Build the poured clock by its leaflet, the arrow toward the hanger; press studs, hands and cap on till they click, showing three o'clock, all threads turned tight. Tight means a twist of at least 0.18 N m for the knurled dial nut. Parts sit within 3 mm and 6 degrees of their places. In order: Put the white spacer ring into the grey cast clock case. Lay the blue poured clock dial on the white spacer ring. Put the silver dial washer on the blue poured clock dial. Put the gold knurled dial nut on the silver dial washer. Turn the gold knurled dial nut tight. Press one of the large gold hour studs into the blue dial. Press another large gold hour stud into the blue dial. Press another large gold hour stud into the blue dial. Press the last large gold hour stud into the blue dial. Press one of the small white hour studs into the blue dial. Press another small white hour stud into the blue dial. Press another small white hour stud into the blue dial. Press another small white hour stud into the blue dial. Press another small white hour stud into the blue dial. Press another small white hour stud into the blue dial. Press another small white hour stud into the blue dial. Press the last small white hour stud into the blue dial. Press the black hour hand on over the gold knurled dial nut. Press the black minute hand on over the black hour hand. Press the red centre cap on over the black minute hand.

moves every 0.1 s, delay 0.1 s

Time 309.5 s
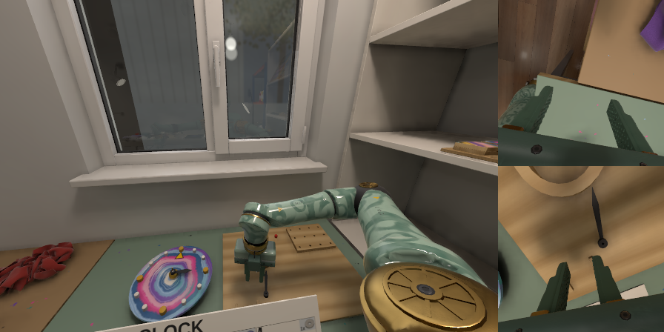C520 R508628338500600500599500490030e579557340 L358601252500600500483500599070e383557185

R518524498
R511515498
hold
hold
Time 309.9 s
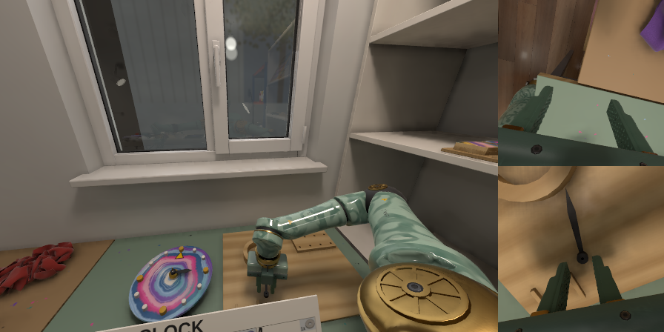C520 R513635337500600500599500490030e582557338 L358601252500600500483500599070e383557185

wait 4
R499500500
hold
hold
hold
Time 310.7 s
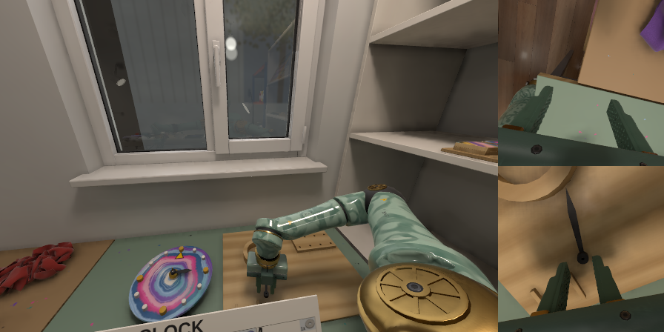C520 R513635338500600500599500490030e582557338 L358601252500600500483500599070e384557185

R502505500
R503511500
R502514500
R501512500500501500500
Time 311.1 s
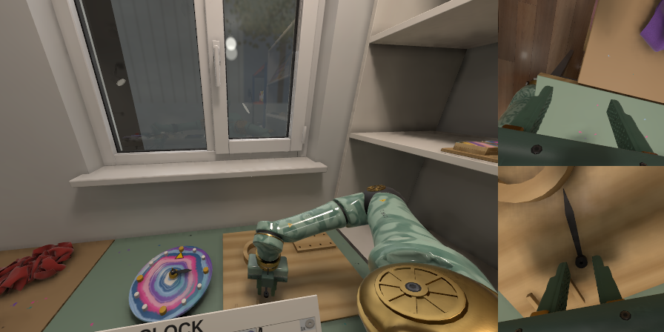C520 R513638338500600500599500490030e582558338 L358601252500600500483500599070e384557185

R501507500
R501502500500500500500
hold
R500499500500500500478
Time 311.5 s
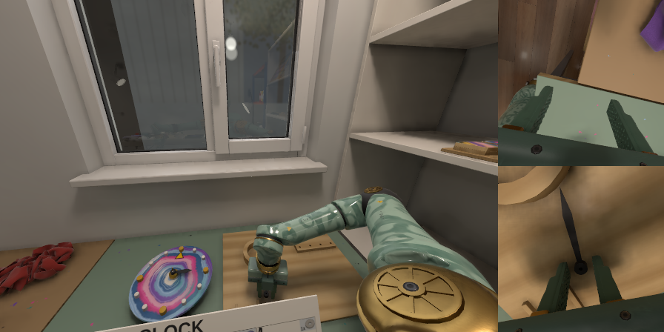C520 R513641338500600500599500489030e581559338 L358601252500600500483500599070e384557185

hold
hold
hold
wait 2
R500489499
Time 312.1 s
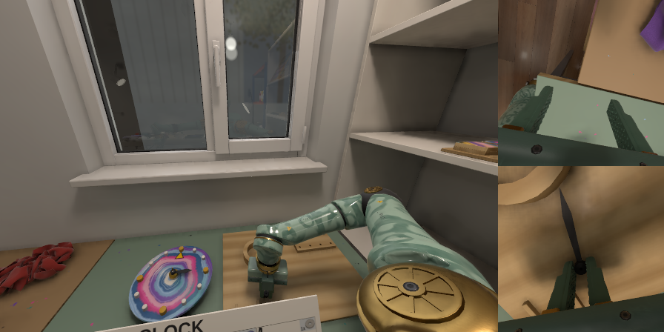C520 R513641338500600500599500489015e581559338 L358601252500600500483500599070e384557185

R499478500
R496468500
R489463501500499500500
R474464503500497500500
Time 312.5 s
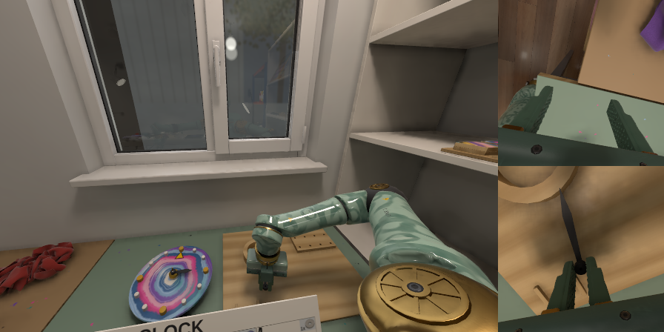C520 R512631338500600500599500489015e582557338 L358601252500600500483500599070e383557185

R459470506499495500500
R449481507499494500500e452509520
R444490507500494500500e445507519
R443496507501494500500e443508514
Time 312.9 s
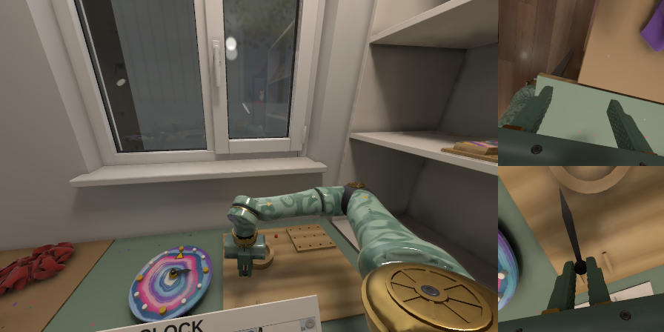C520 R494620340500600499600500497015e570559344 L358601252500600500483500599070e384557185

R443498507501494500500
R443499508501495501500
R443500508501495501500
R442501508501494501500
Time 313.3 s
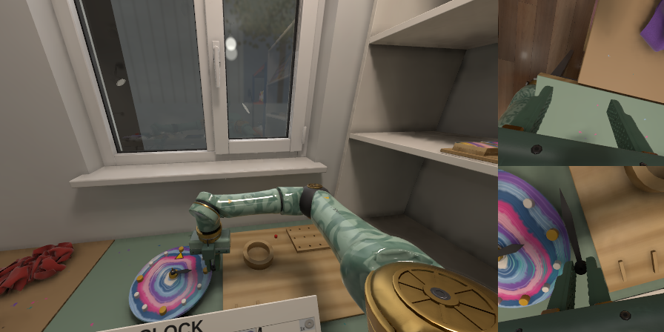C520 R467619344501600499600499506015e539562348 L358601252500600500483500599070e384557185

R443501508501494501500
R447503507501496501500
R453505506501498501500
R465505505
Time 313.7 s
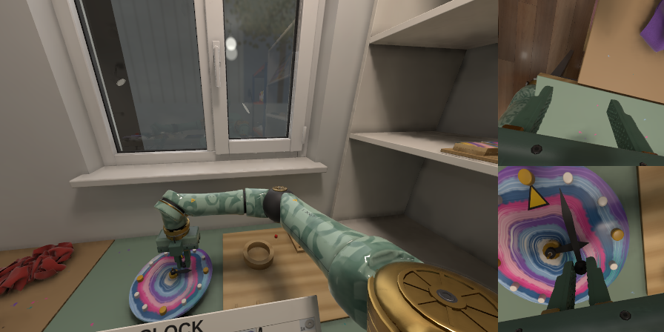C520 R446620347501600499599499512015e521562345 L358601252500600500483500599070e384557185

R477504504
R489503502
R497501501
hold
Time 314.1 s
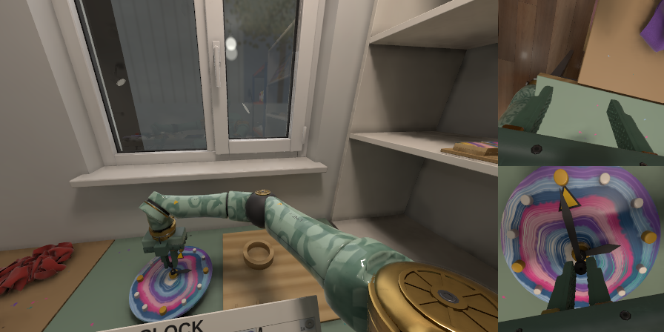C520 R437622348501600500599499512015e510563341 L358601252500600500483500599070e384557185

hold
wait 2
R501503499505500501500
R501506499510500502500
R500506499509500501500
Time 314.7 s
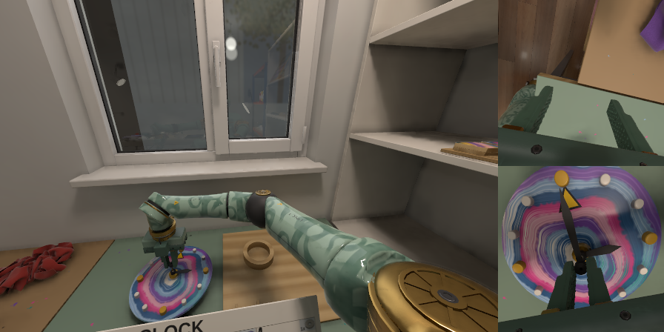C520 R438622348500600503599500512015e510563341 L358601252500600500483500599070e384557185

R500505500505500500500
R500503501502500500500
hold
R501500501
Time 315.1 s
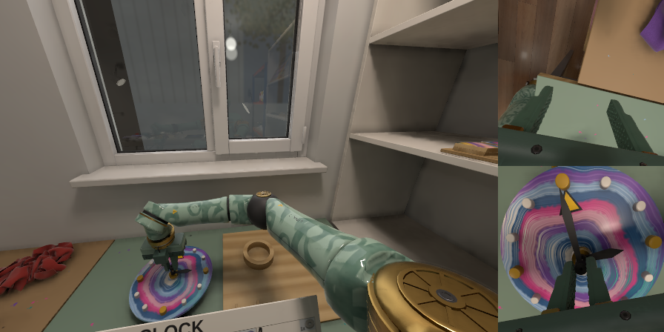C520 R437624348499599512599500512015e511564341 L358601252500600500483500599070e384557185

hold
R500500501496500500500
R500501500493500499500
R501502500493500499500
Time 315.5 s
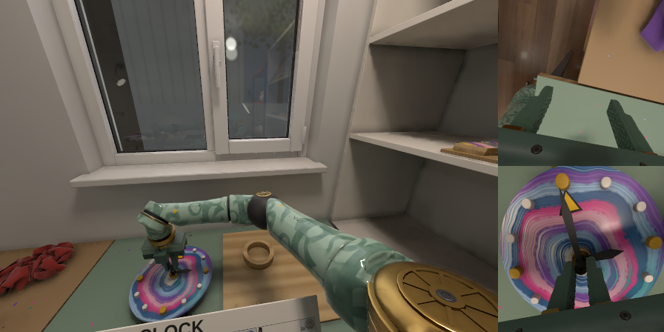C520 R437625349499600509599500512015e511564341 L358601252500600500483500599070e384557185

R500502499494500500500
R500500499496500500500
hold
R501499500
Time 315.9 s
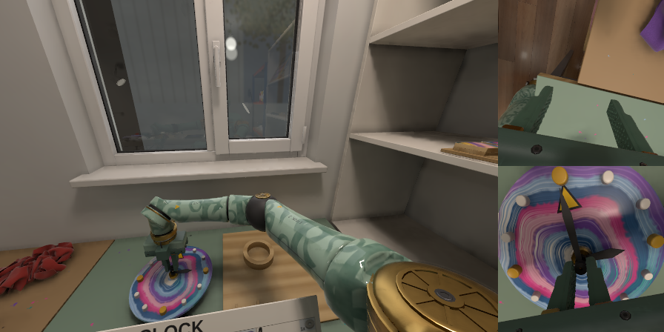C520 R437625348500600500599500512015e510565341 L358601252500600500483500599070e384557185

hold
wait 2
R500502500
R500505500
R501507500
